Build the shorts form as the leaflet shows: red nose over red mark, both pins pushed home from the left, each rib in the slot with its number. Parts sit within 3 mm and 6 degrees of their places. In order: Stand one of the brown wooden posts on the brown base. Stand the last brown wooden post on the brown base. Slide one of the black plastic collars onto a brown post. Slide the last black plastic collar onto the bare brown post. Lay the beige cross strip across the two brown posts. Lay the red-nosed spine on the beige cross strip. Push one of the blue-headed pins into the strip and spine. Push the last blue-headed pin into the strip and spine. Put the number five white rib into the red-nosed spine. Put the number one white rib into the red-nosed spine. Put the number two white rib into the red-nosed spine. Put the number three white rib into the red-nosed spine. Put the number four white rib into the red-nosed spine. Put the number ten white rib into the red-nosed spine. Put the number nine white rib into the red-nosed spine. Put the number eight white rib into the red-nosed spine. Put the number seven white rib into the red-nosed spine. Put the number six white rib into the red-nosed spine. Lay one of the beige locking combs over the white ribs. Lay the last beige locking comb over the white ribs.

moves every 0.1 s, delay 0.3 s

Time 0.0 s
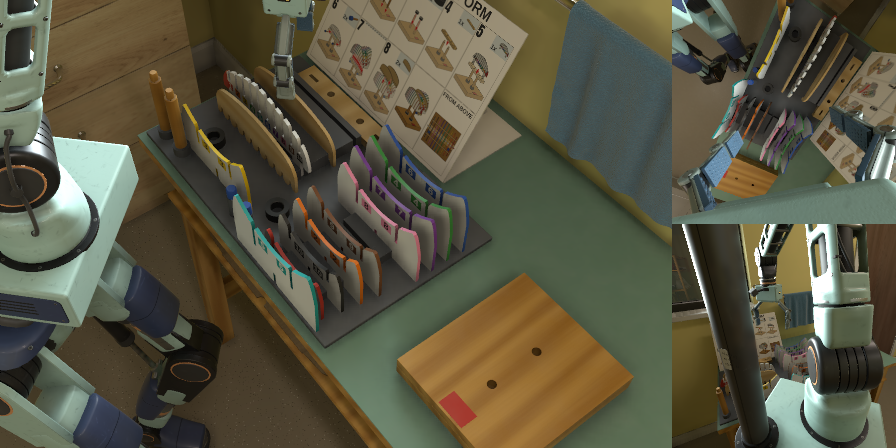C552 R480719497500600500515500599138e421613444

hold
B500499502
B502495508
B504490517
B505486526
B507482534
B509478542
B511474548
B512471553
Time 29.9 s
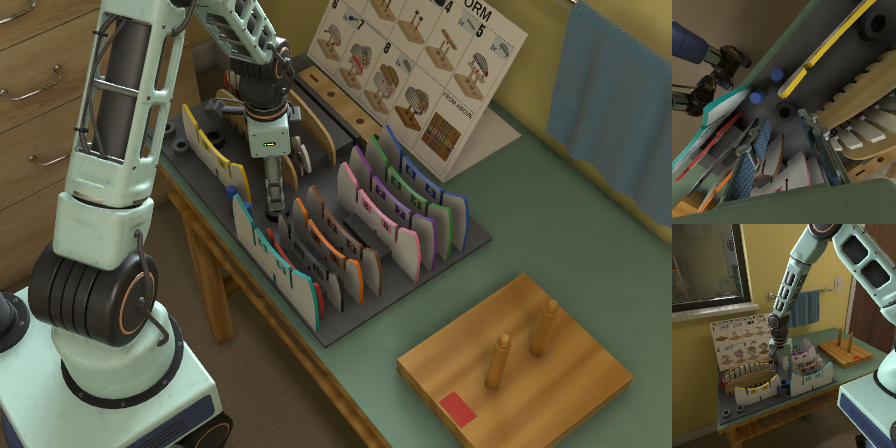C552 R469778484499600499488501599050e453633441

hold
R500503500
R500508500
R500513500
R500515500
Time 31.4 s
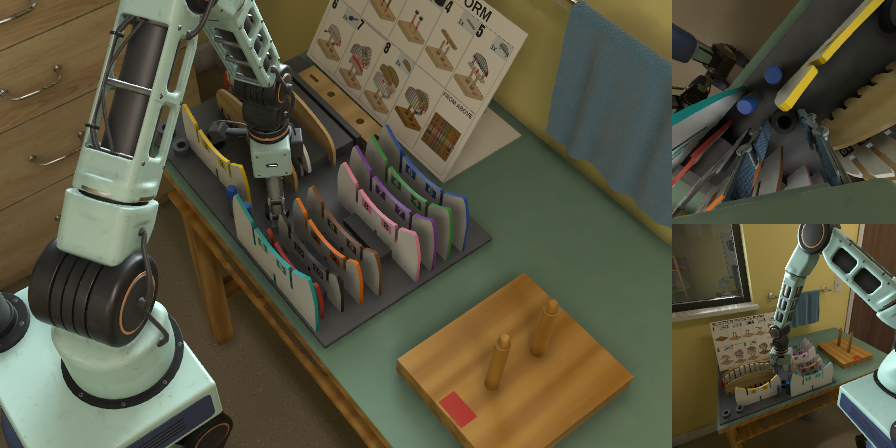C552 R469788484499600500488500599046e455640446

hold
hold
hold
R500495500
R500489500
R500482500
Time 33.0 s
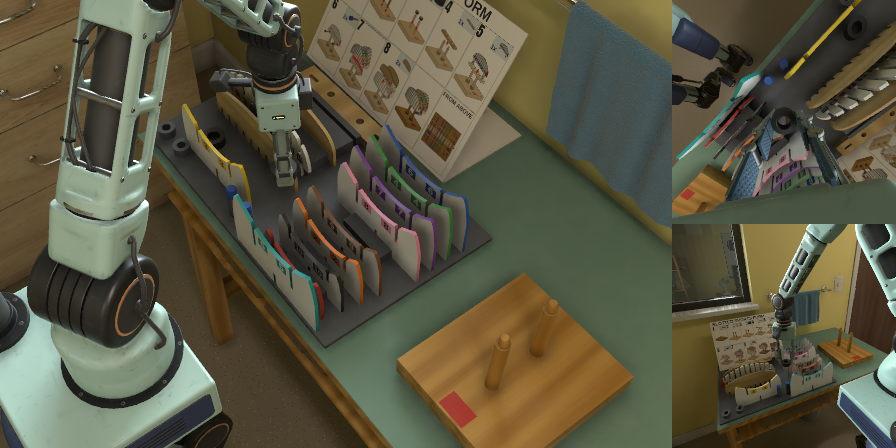C552 R475756480500600501488499599040e451622425

R544491468
R545493467
R545493467
R544493468
R545493468
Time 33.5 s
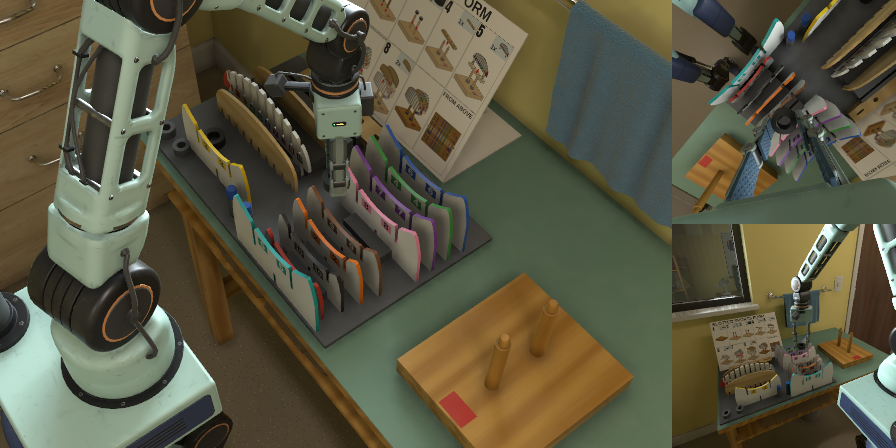C552 R498745464499600500488499599040e456618413

R545493468
R545492467
R545492467
R544493467
R544493468
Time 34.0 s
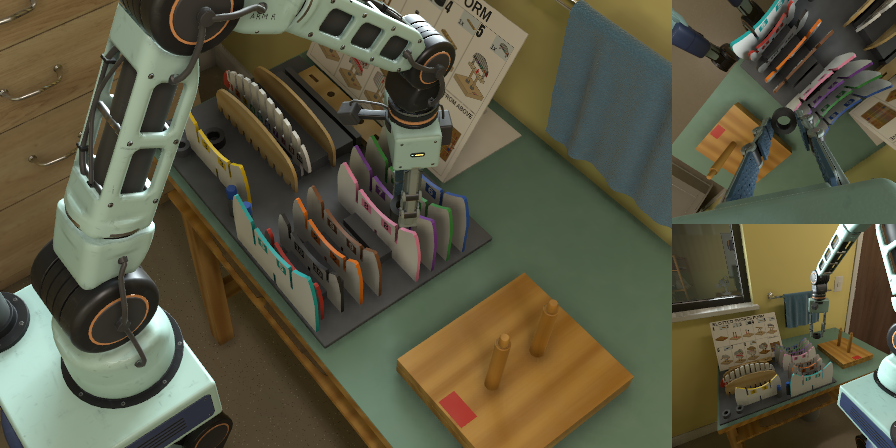C552 R522742447499600500488499599040e464619408

R545493468
R545493468
R544493468
R541495470
R536500474
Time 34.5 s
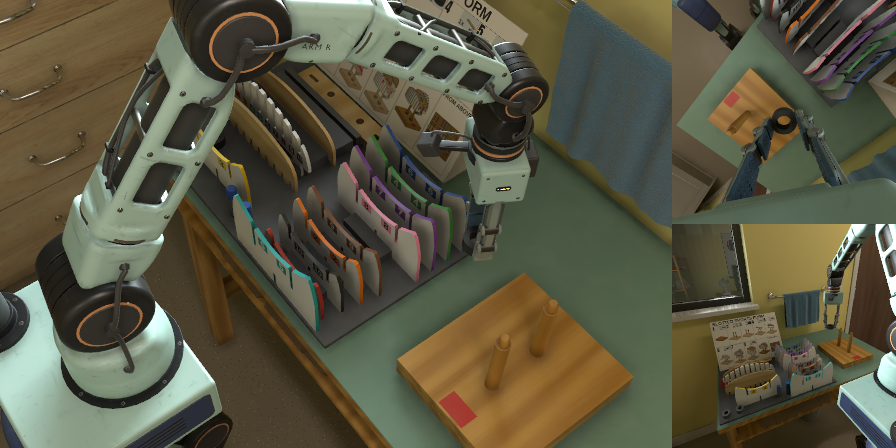C552 R547737430499600501488499599040e476624404

R527510480
R518519487
R509519494
R503514499
R500508500
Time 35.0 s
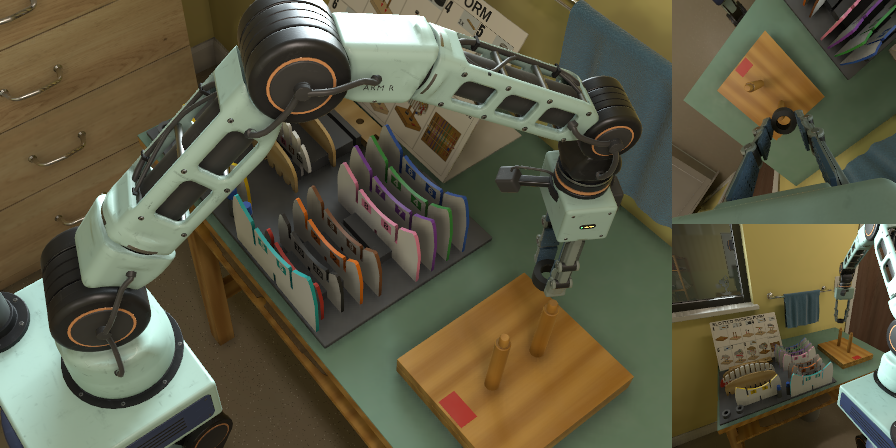C552 R568737415499600501488499599040e489632400

hold
hold
hold
R500504500
R501508500
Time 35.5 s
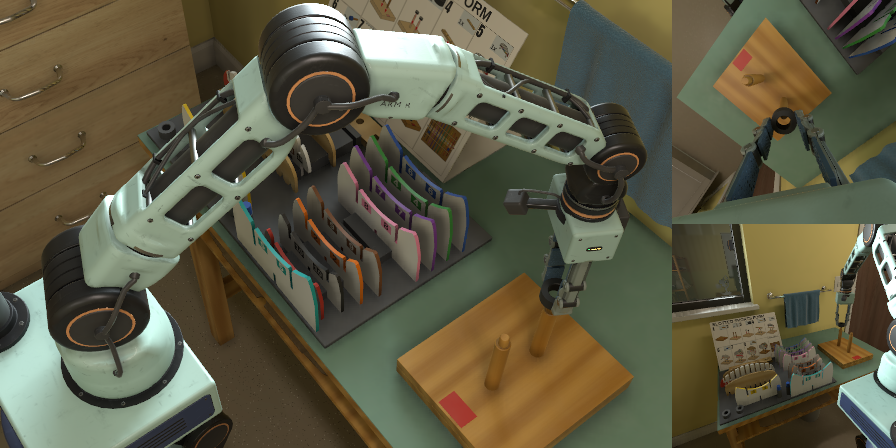C552 R570744414500600501488499599040e492635400

R501510500
R500509500
R499510500
R500512500
R500512500
R500511500
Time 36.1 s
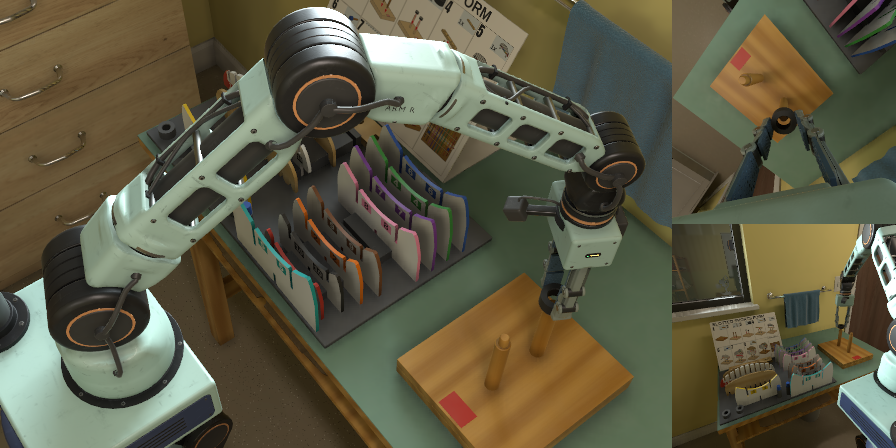C552 R570747414500600501488499599040e494637401

R499515500
R500520500
R500522500
R500522500
R500523500
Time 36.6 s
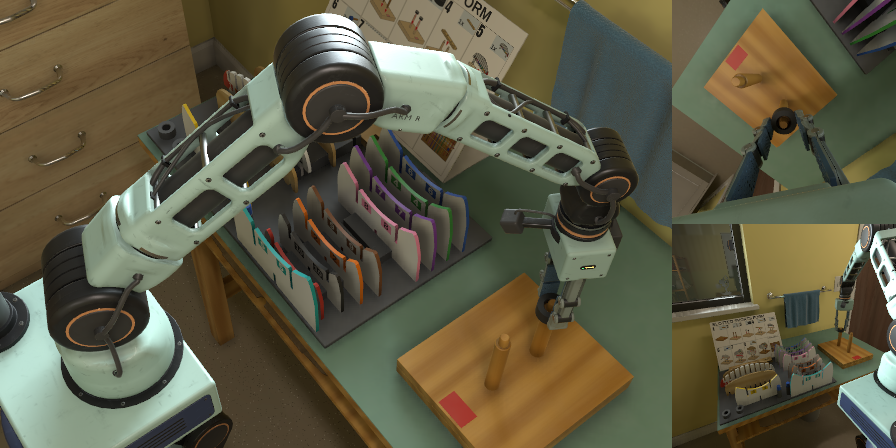C552 R570754414500600501488499599040e496639401

R500523499
R500523499
R500523500
R500523501
R500523500
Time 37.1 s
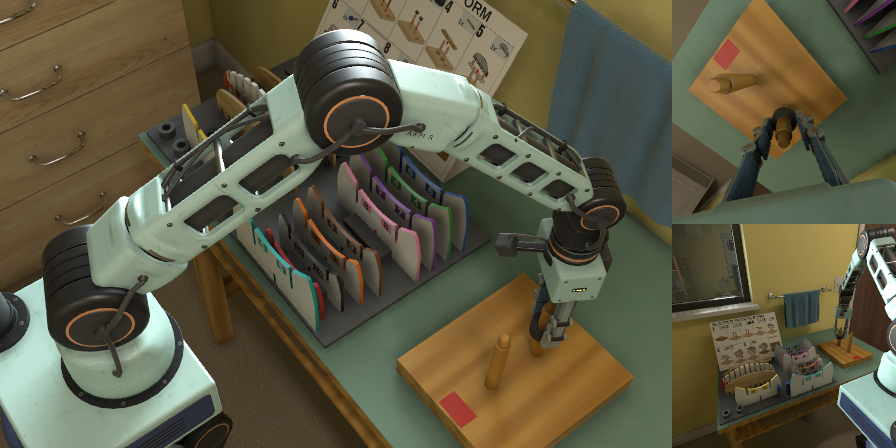C552 R570767414500600501488499599040e501645402

R500518500
R500513500
R500506500
hold
R500500500
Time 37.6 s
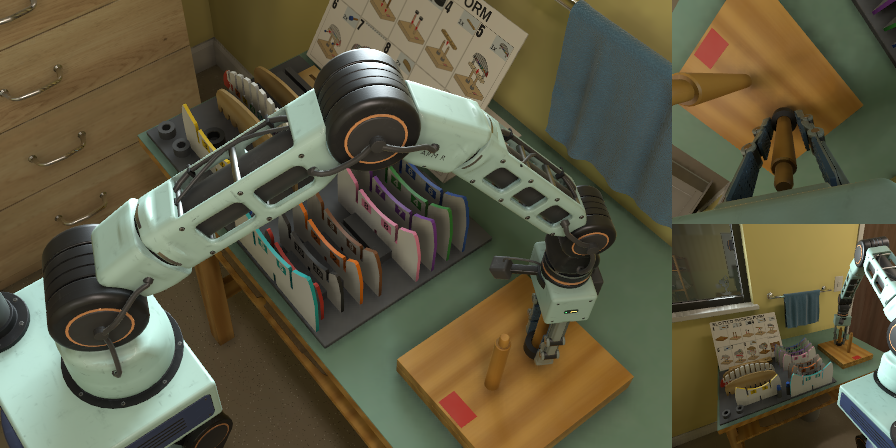C552 R570779414499600501488499599040e505651403

hold
R500500500500500500510
R500500500500500500509
hold
hold
R500499500
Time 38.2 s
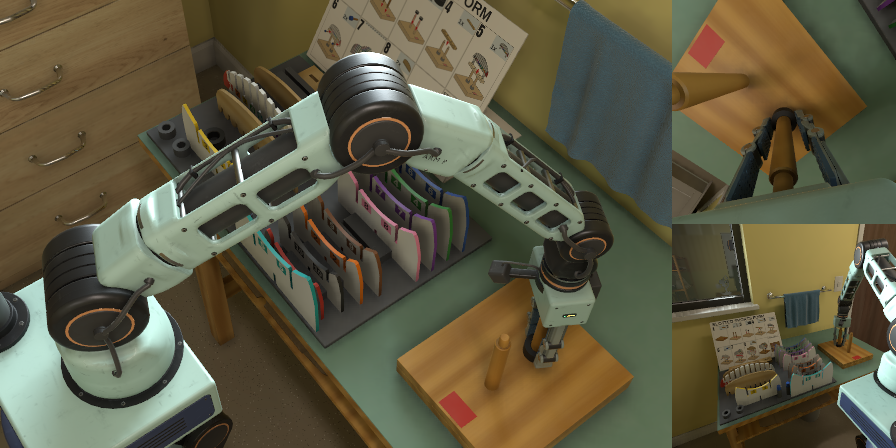C552 R570781414500600501488499599041e505652403

R500494500
R500487500
R500477500
R500467500
R500456500
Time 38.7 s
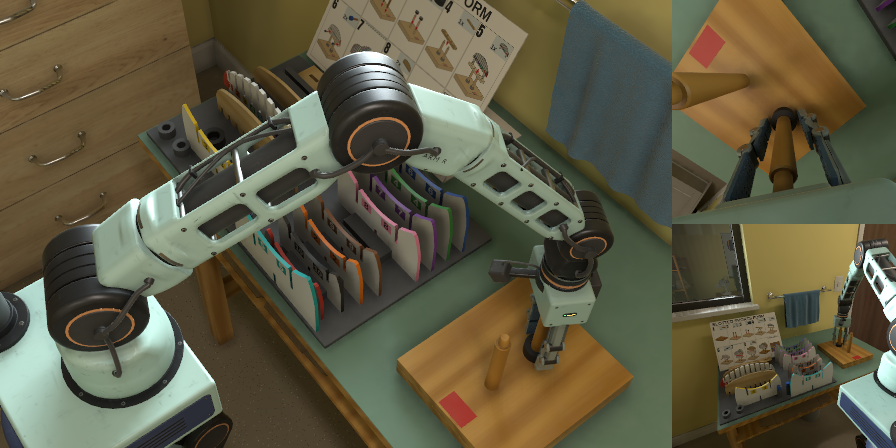C552 R570780414500600501488499599049e505652403

R499449500
R497445502
R494446505
R487452512500499501500
R479460520500498501500
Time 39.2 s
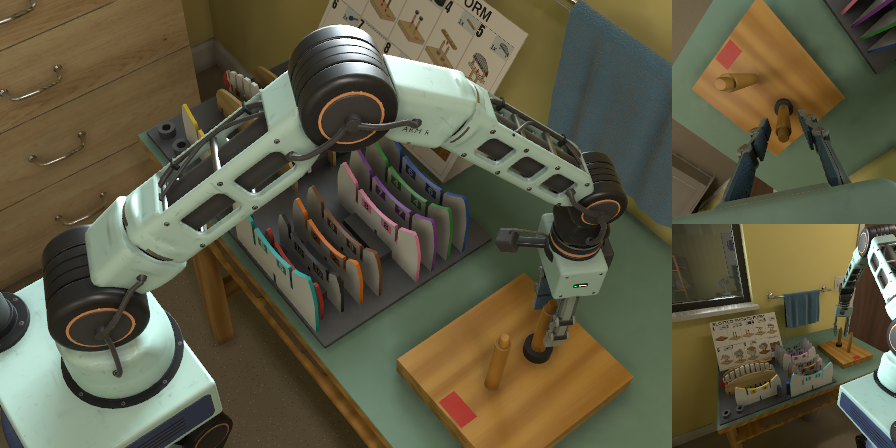C552 R570760414500600501488499599049e498641401

R470473527500498501500
R464486532500498500505
R461498535500498500500
R459505537500498501500
R459509536500498501500
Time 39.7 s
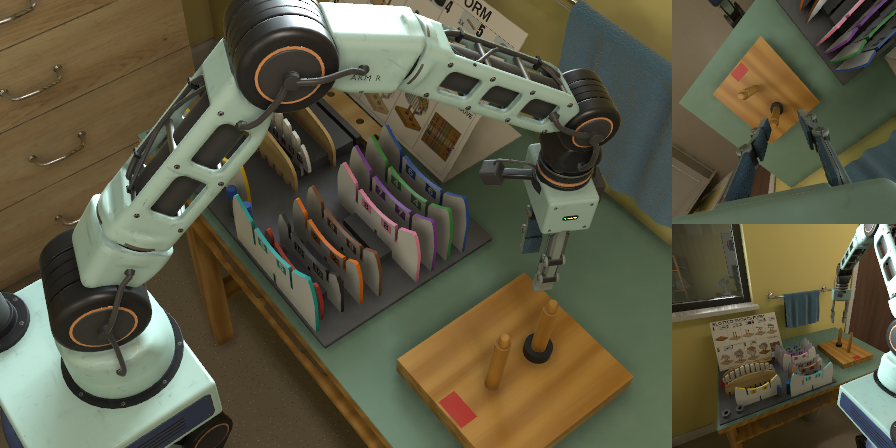C552 R561736422500600501486499599049e484628402

R459510536500497501500
R459510536500497501500
R460511536500498501500
R459511536500498500500
R459510536500497500500
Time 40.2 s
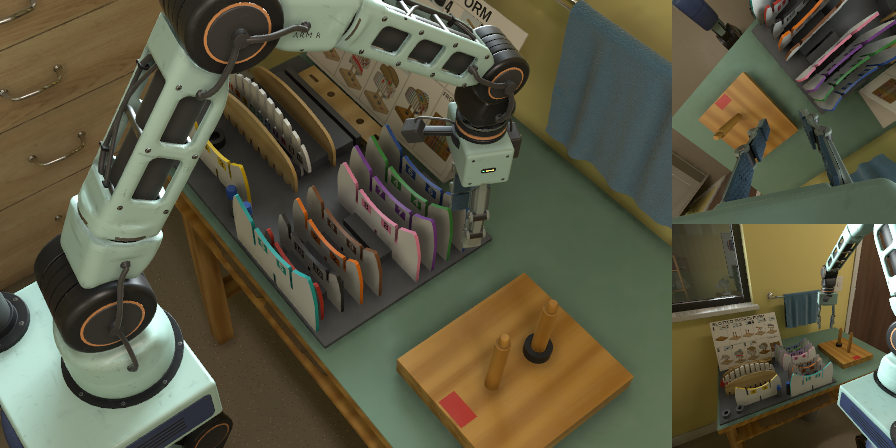C552 R538738441500600501482499598054e471622407

R459510536
R459511536500498501500
R459511536500497501500
R459511536501497500496
R460511536501498500500
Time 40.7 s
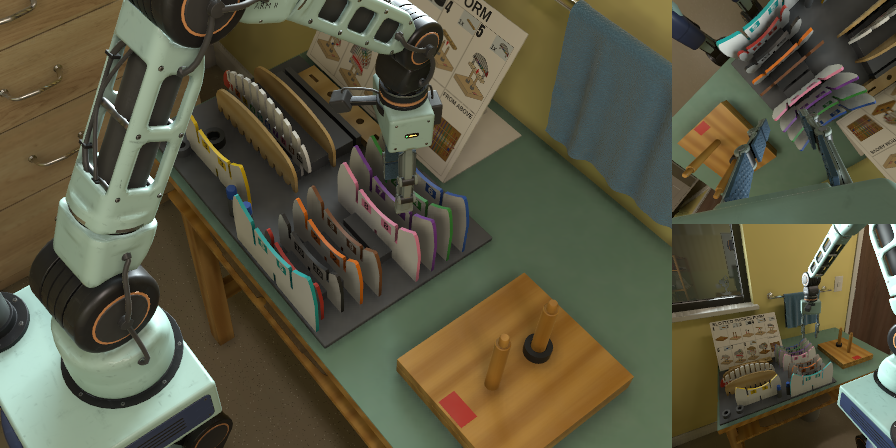C552 R515744460500600500477500597054e463621414

R460510535500498501500
R460510536500497501500
R459511536
R459510536501498500500
R459510536501497500500
